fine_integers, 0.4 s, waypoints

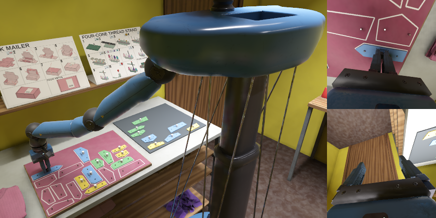R 340 -490 173, 57 0 -82, 0 100 0, 94. L 475 650 38, 0 0 -100, -13 99 0, 11. Base. Camera -618 621 846, 76 -45 -46, -52 -86 -2
34048,-49030,17252,-21,25392,-23,9400,47482,64996,3795,2102,-31310,-53,1072,0,0,0

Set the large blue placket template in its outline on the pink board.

34076,-48987,17290,-22,25394,-27,9400,47489,64990,3688,2102,-31300,-64,2572,-5,22,4
